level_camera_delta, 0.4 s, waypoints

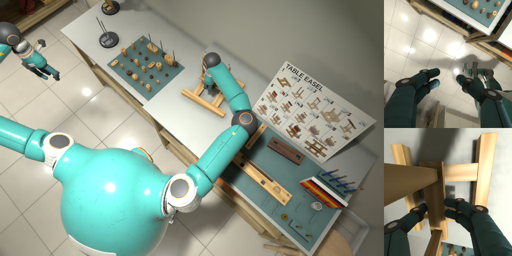R 81 1017 619, 6 99 12, -55 13 -83, 30, tips 0 -47 146, 12 0 140, -12 0 141. L -597 800 539, 0 100 0, 95 0 -32, 30, tips 0 25 146, 12 -23 147, -12 -23 147. Base. Camera 1102, -2 93 36, 100 2 0

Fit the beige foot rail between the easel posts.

R500535500500500500485t500525497i500486491m500486491 L500500500500500500499t500501500i500500500m500500500 B500500500
